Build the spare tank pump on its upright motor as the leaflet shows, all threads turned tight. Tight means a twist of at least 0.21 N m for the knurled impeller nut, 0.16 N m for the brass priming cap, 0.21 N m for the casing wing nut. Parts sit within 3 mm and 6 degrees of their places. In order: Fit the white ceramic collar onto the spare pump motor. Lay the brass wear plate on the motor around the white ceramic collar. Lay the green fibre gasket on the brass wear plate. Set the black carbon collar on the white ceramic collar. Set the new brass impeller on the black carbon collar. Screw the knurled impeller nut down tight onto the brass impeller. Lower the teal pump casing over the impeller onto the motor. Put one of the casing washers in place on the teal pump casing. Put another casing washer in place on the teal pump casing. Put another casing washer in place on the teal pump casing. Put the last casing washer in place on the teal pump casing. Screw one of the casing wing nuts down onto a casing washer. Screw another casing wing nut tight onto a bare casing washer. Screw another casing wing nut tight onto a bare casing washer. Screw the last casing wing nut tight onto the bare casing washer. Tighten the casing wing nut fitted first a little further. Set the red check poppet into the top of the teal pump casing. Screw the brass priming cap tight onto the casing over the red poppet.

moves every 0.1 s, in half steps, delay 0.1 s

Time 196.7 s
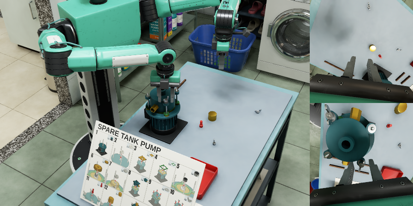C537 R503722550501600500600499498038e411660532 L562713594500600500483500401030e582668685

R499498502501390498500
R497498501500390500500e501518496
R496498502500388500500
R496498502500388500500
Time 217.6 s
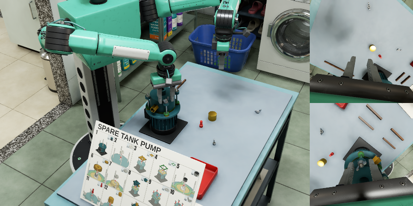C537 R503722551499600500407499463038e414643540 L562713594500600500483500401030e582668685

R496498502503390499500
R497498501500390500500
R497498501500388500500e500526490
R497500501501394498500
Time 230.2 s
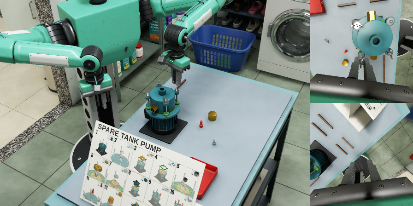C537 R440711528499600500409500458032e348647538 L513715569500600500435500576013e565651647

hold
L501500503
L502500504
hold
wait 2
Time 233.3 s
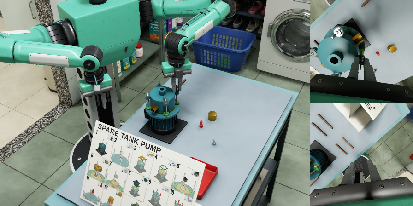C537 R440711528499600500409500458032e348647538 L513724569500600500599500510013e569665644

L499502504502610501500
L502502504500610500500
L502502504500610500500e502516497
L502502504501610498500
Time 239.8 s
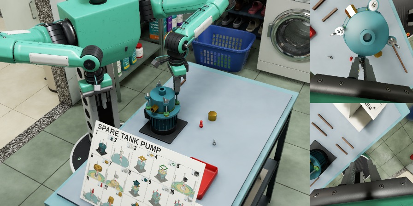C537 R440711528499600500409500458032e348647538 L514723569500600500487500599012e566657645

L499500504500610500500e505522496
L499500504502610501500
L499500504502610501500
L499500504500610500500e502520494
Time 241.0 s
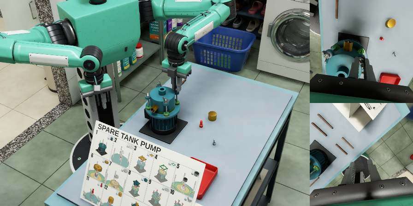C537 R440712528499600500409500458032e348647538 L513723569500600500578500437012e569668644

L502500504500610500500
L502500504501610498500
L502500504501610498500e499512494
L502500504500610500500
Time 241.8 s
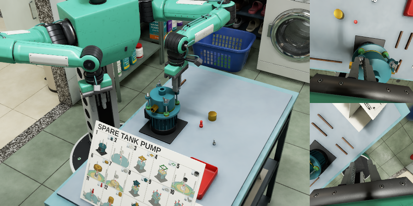C537 R440711528499600500409500458032e348647538 L513723569500600500444500417012e570673644

L501500503500610500500e499508497
L501500503500610500500
L501500503500610500500
L501500503500610500500
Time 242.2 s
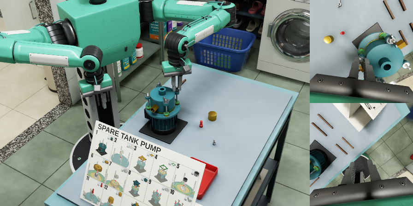C537 R440711528499600500409500458032e348647538 L513723569500600500402500483012e570675643

L501500503500602500526e499508497
L501500503500566500500
hold
hold
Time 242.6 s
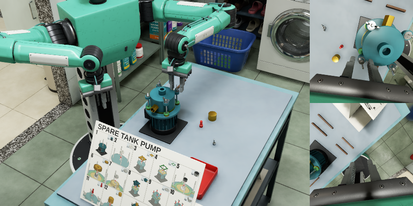C537 R440711528499600500409500458032e348647538 L513723569500600500413500549038e570677643

L501498503500492500500
L501498503500456500500
L501498503498416499500
L499498502498396499500e498492499
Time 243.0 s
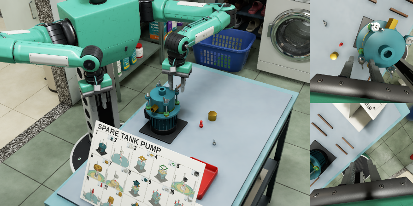C537 R440711528499600500409500458032e348647538 L514723569500600500408500538038e570677643

L499498502500390500500
L501498503500390500500e497488498
L501498503500390500500
L499496504500390500500
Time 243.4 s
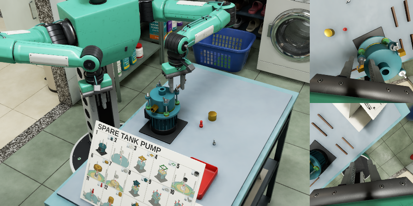C537 R440712528499600500409500458032e348647538 L514723569500600500411500454038e570675643

L499498504500390500500e497488498
L501498503498390499500
L499498502498392499500
L501500503500392500500e497490498
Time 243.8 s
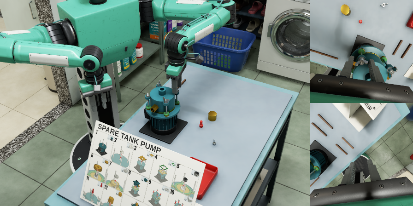C537 R440711528499600500409500458032e348647538 L513723569500600500471500404038e570672644

L501500503500390500500
L501498503500390500500
L499496502499390502500e499488502
L499498502497390501500
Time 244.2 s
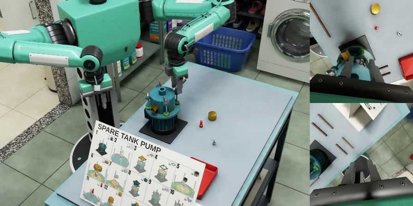C537 R440711528499600500409500458032e348647538 L513723569500600501548500412038e569670644

L501498503498390499500
L499498504500392500500e497486501
L501498503500392500500
L501498503500390500500
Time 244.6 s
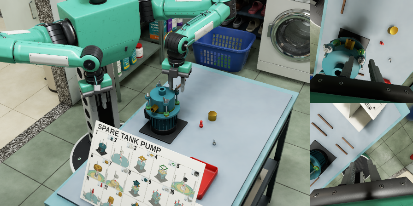C537 R440711528499600500409500458032e348647538 L514723569500600500596500473038e569667644

L499498502499390502500e497488501
L499498502499390502500
L501498503500390500500
L499500504500390500500e496484499
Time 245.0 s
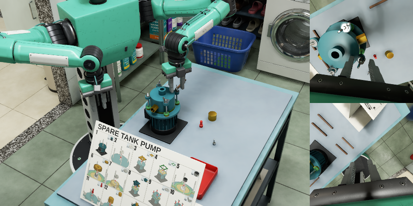C537 R440711528499600500409500458032e348647538 L513723569500600500587500550038e568664645

L501498503500392500500
L499496502500392500500e494480501
L501498503500390500500
L501498503498390499500
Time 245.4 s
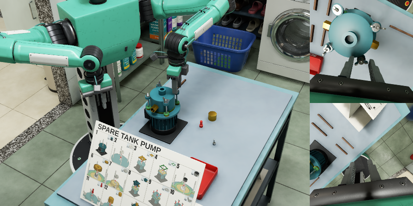C537 R440712528499600500409500458032e348647538 L513723569500600501526499597038e567660645

L501498503497390501500e494482501
L499498502497390501500
L499498502500398500500
L499500504500436500500e494488498
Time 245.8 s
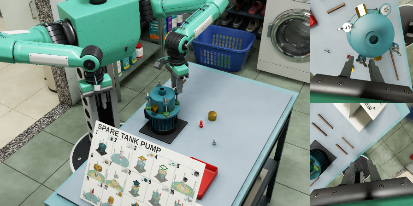C537 R440711528499600500409500458032e348647538 L513723569500600500449500586038e566656646

L501498503500474500500
hold
L501498503500500500469
hold
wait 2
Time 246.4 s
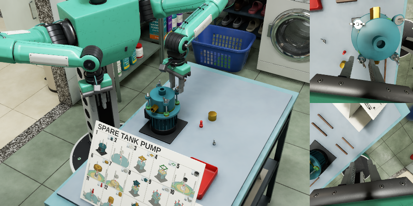C537 R440711528499600500409500458032e348647538 L514723569500600500433500574038e566654646

hold
hold
hold
hold
hold
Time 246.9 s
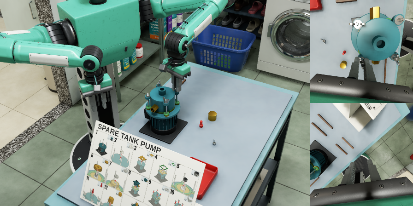C537 R440711528499600500409500458032e348647538 L514723569500600500433500574012e566654646

hold
L499498502500544500500
L499498502500590500500
L499498502500610500500e508524498
L499498502500610500500
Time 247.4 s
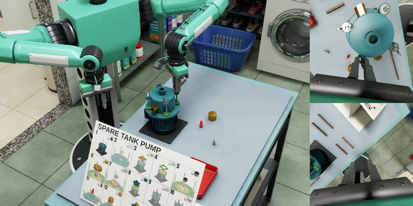C537 R440711528499600500409500458032e348647538 L514723569500600500468500595012e566656645

L498498503500608500500e505520496
L499498504500610500500
L499500504502610501500e503520495
L499500504502610501500
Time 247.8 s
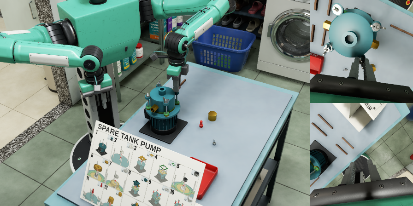C537 R440711528499600500409500458032e348647538 L514723569500600500545500589012e568660645

L499500504500610500500
L499500504500610500500e502520494
L499500504501610498500
L499500504501610498500
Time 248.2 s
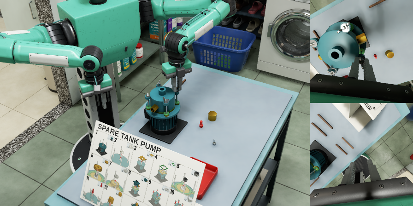C537 R440711528499600500409500458032e348647538 L513723569500600500595500530012e569664645

L499500504503610499500e502516497
L501500506502608501500
L501500506500610500500
L501500506501610498500e501514496
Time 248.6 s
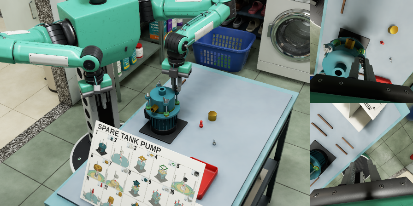C537 R440712528499600500409500458032e348647538 L513723569500600500589500454012e569668644

L501500506501610498500
L502500504501610498500
L502500504500610500500e499512494
L502500504500610500500
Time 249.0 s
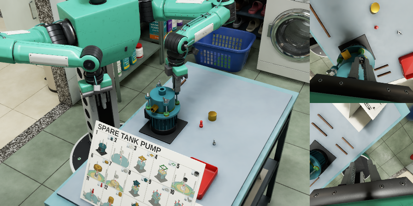C537 R440711528500600500409500458032e348647538 L513723569500600500528500404012e569671644

L502500504500608500500
L502500504500610500500e501514498
L502500504501610498500
L502500504501610498500
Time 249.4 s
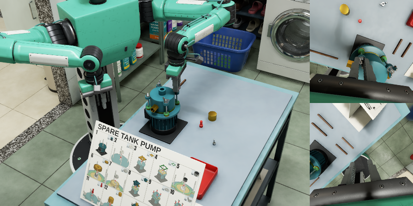C537 R440712528499600500409500458032e348647538 L513723569500600500452500412012e570673644

L502500504500610500500e499508497
L501500503500610500500
L501500503500608500500
L501500503500608500500
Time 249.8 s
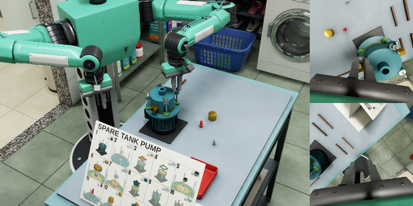C537 R440711528499600500409500458032e348647538 L513723569500600500404500473012e570675643

L501500503500610500500e499510497
L501500503500604500526
L501500503500566500500
hold
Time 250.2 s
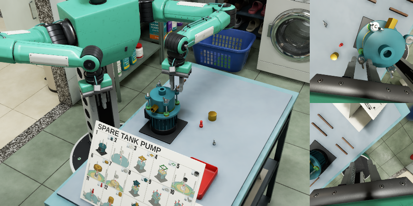C537 R440711528499600500409500458032e348647538 L513724569500600500408500539026e570677643

L501498503500504500500
L501498503500492500500
L499498502500456500500
L499498502500416500500e498490499
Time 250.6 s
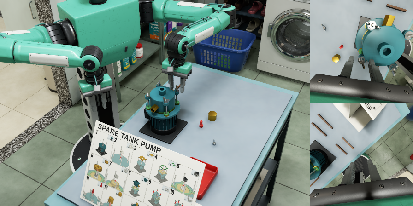C537 R440711528499600500409500458032e348647538 L514724569500600500411500545038e570678643

L501498503500394500500
L501498503500390500500
L501498503498390499500e498492499
L501498503498392499500
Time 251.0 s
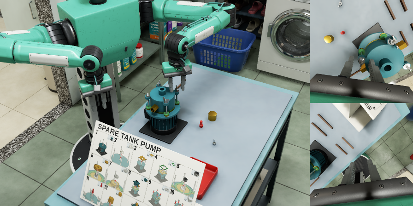C537 R440711528499600500409500458032e348647538 L514724569500600500402500481038e570676643

L499496504500392500500e501490503
L498498503499390502500
L499498502500390500500e497488498
L501498503500390500500
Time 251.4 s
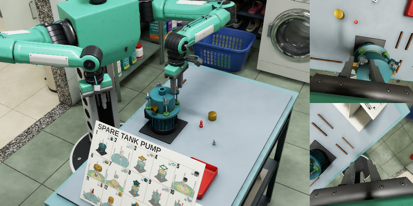C537 R440711528499600500409500458032e348647538 L513724569500600500453500412038e570674644

L501498503500390500500
L501500503500390500500e497490498
L501500503500392500500
L499498502498390499500
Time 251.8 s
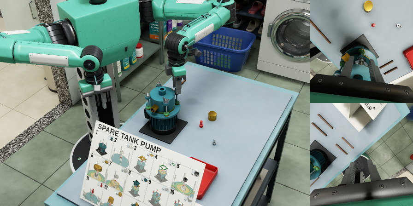C537 R440711528499600500409500458032e348647538 L514724569500600500530500405038e570671644

L499498502498390499500e497484501
L501498503500390500500
L499498504500392500500
L501498503500390500500e499488502
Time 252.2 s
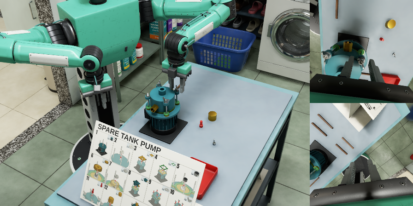C537 R440711528499600500409500458032e348647538 L514724569500600500589500454038e569668644

L499498502499390502500
L499498502499390502500
L501498503500392500500e496484499
L501498503500392500500
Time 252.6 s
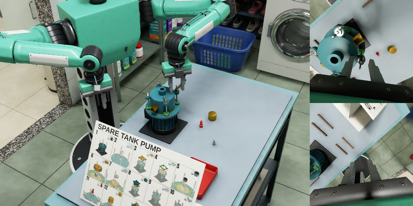C537 R440711528499600500409500458032e348647538 L513724569500600500595500532038e569666644

L501496503498390499500
L499498504500390500500e494484498
L499498502499390502500
L499498502500390500500
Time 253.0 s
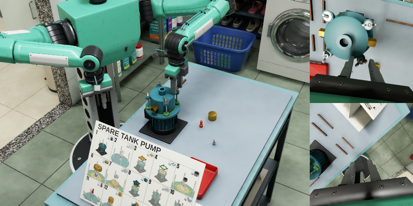C537 R440712528499600500409500458032e348647538 L513723569500600500544500590038e568662645

L501498503500390500500e494482501
L501498503498392499500
L501498503498392499500
L501498503500398500500e494482501
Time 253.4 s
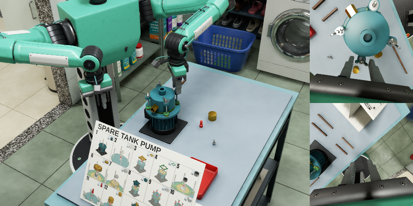C537 R440711528499600500409500458032e348647538 L513724569500600500467500594038e567658645

L501498503499434502500
L499498502500474500500
hold
L501498503500500500469
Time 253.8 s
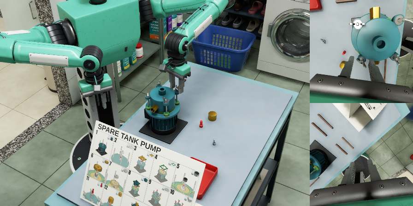C537 R440711528499600500409500458032e348647538 L513724569500600500433500574038e566655645

hold
hold
L499498502498502499500
hold
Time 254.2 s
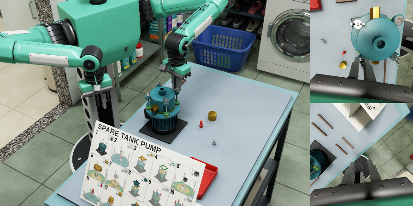C537 R440711528499600500409500458032e348647538 L514723569500600500433500574012e566655645

hold
L501500503500544500500
L501500503500588500500
L501500503500608500500e507522497
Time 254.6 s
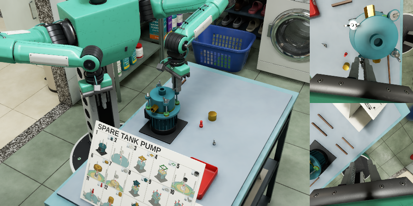C537 R440711528499600500409500458032e348647538 L514723569500600500450500587012e566656645

L501500503500608500500
L501500503500610500500
L499500504500610500500e503520495
L499500504500610500500
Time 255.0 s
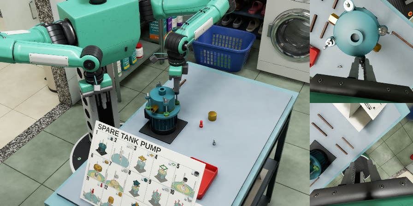C537 R440711528499600500409500458032e348647538 L514723569500600500527500596012e568660645

L499500504501610498500
L499500504501610498500e502520494
L499500504502610501500
L499500504502610501500e500518493
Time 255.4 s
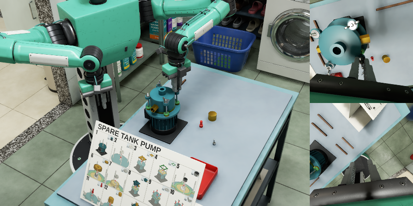C537 R440712528499600500409500458032e348647538 L513724569500600500582500557012e568664645

L499500504501610498500
L499500504501608498500
L499500504500608500500e501514496
L499500504502610501500
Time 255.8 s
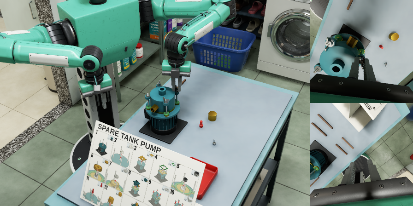C537 R440711528499600500409500458032e348647538 L513724569500600500596500472012e569667644

L501500506500610500500
L502500504500610500500e501516496
L502500504501610498500
L502500504501610498500
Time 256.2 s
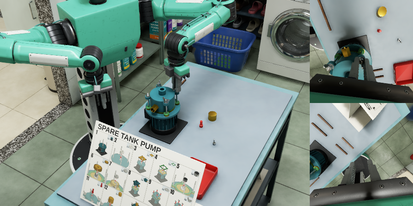C537 R440711528499600500409500458032e348647538 L513724569500600500547500412012e570670644

L502500504501610498500e499514494
L502500504500610500500
L502500504500610500500e499508497
L502500504500610500500
